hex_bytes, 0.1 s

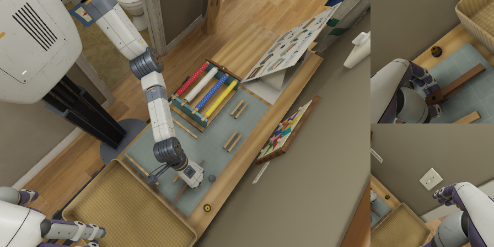R -178 283 -27, 0 100 0, 90 0 -44, 96, tips 15 -12 123, 21 106 124, 4 106 125, -13 107 122, -28 104 102. L 6 767 58, 0 100 0, -77 0 64, 17, tips 15 -31 124, 23 -63 125, 6 -62 125, -10 -40 63, -21 -39 57. Base. Camera 802, -2 93 37, 100 2 0

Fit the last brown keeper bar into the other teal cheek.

80080080080080080000080080080080080080080080080080080080080080080076D8807828027FE8EBFB7800800800800800800800800800800800800800800800800800800
